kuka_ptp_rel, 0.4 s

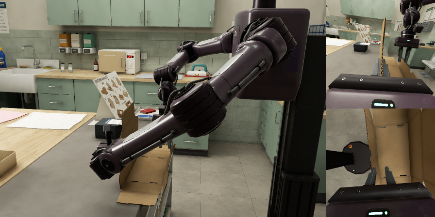R joints 75 39 -102 113 -60 -14 68, 372 -55 85, 0 26 -97, 100 0 0, 25. L joints 52 48 -91 74 -4 61 49, 502 85 142, 1 -100 -7, -100 -1 3, 2. Torso joints 862. Base. Camera 241 996 517, 13 -96 -26, -99 -14 2

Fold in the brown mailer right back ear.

R: PTP_REL {A1 -1.21, A2 6.74, A3 1.50, A4 0.87, A5 3.50, A6 1.17, A7 0.20}
R: GRIP(0.0)
L: PTP_REL {A1 0.03, A2 0.02, A3 -0.01, A4 0.15, A5 -0.03, A6 -0.16, A7 -0.02}
L: GRIP(0.0)
